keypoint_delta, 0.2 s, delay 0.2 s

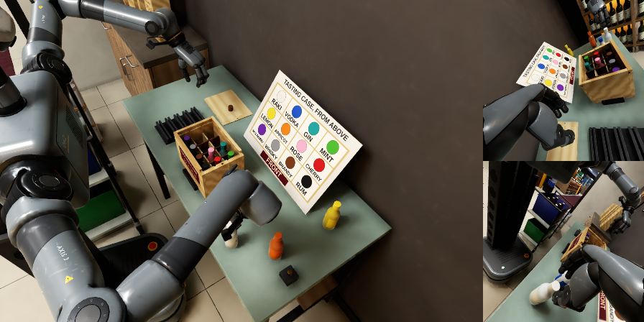R -37 751 420, 1 100 0, -60 0 80, 34, tips 17 21 123, 26 72 125, 6 72 125, -13 41 66. L -180 689 958, 0 100 1, -88 0 48, 34, tips 16 -21 124, 26 -72 124, 6 -72 124, -13 -40 66. Base. Camera 911, 0 77 64, 100 1 0

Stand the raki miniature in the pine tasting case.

R497529500493500508506501491t500505500i499494500m500495500r500500500 L500500500504500498496500502t500500500i500500500m500499500r500500500 B500500500
